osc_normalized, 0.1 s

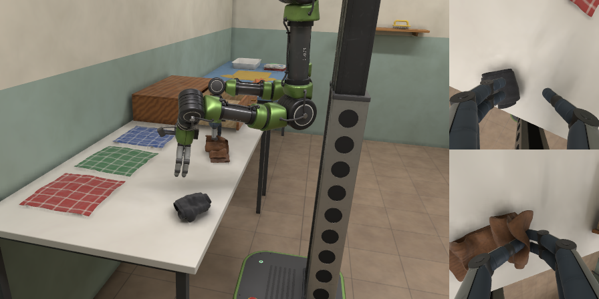R 397 -165 63, 3 -36 -93, 8 -93 37, 0, tips 0 -7 141, 12 10 145, -12 11 145. L 396 332 137, 13 5 -99, 36 -93 0, 59, tips 0 39 146, 12 -38 147, -12 -38 146. Base. Camera 30 1386 642, 19 -91 -37, -98 -22 3

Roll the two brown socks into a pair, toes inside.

[-0.008, 0.014, 0.013, -0.074, 0.003, 0.009, 1.00, 0.000, 0.000, 0.000, 0.000, 0.000, 0.000, 0.000, 0.000, 0.000, 0.000, 0.000, 0.000, 0.000, 0.000, 0.000, 0.06, 0.000, 0.000, 0.000, 0.000, 0.000, 0.000, 0.000, 0.000, 0.000, 0.000, 0.000, 0.000]
